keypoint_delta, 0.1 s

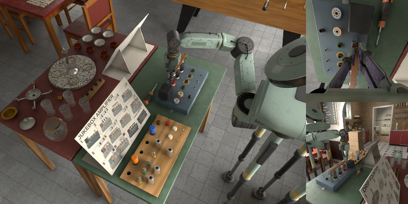R 89 1028 994, 0 100 0, -93 0 36, 8. Base. Camera 1189, -1 79 61, 100 2 0

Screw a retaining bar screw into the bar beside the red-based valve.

R502501498490500493511500507 B500500500
